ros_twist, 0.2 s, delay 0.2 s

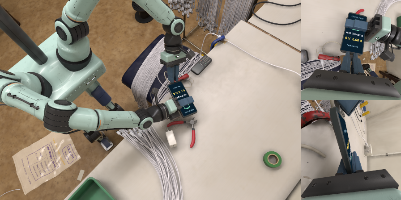R 463 307 71, 28 89 -35, 28 27 92, 13. L 356 329 113, 33 -42 -85, -26 -90 34, 10. Camera 690 -8 986, -35 21 -91, 71 69 -12

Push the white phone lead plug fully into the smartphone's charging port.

right_twist: {linear: {x: 0.000, y: 0.000, z: 0.000}, angular: {x: 0.00, y: 0.00, z: 0.00}}
right_gripper: {position: 0.000}
left_twist: {linear: {x: 0.016, y: -0.001, z: -0.004}, angular: {x: 0.00, y: 0.00, z: 0.00}}
left_gripper: {position: 0.001}
